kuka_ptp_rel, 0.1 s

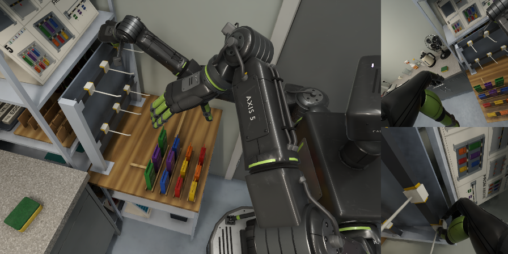R joints 84 19 -3 37 -22 -72 -17, 692 -526 428, -3 -59 -80, 97 -23 13, 7, tips 15 30 124, 15 61 125, 7 44 63, -10 42 56, -22 41 51. L joints 135 4 -84 78 97 -98 74, 422 -67 583, 0 0 -100, -100 0 0, 96, tips 15 12 123, 21 -106 124, 4 -106 125, -13 -107 122, -28 -104 102. Torso joints 460. Base. Camera 418 304 1044, -2 -59 -80, -100 -2 4

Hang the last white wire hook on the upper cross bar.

R: PTP_REL {A1 -0.25, A2 0.03, A3 0.04, A4 0.32, A5 0.05, A6 -0.09, A7 -0.02}
R: GRIP(0.0)
